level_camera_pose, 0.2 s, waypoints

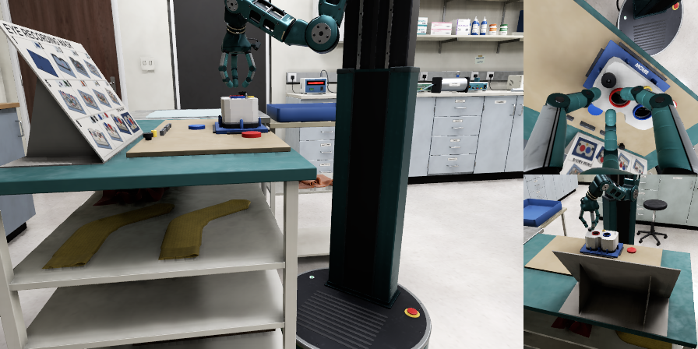R -81 1 1163, 0 100 0, 22 0 -98, 35, tips 0 -26 152, 22 13 152, -22 13 152. Base. Camera 1014, 0 26 97, 100 1 0
R480500541500600500522500402035t500500500i500500500m500500500 B500500500

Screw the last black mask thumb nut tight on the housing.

R471499530500600500538500407036i501500500
